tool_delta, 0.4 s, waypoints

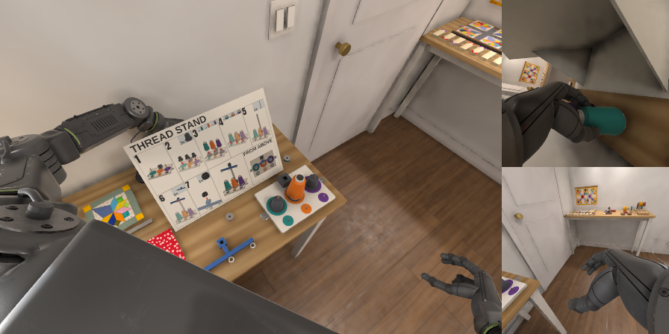R 399 528 95, -36 72 59, 86 0 52, 55, tips 13 6 104, 20 73 105, 5 73 105, -9 34 56, -18 33 50. L -234 617 526, 1 94 33, -100 0 2, 33, tips 13 -13 104, 20 -58 105, 5 -59 105, -8 -34 48, -18 -34 43. Base. Head 23 56. Camera 706, 0 83 56, 100 0 0

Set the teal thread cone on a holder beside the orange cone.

R500500500500500500499t500500500i500501500m500500500l500500500 L465479410499495499485t502470491i499515495m499515494r500500500l500500500 B500500500
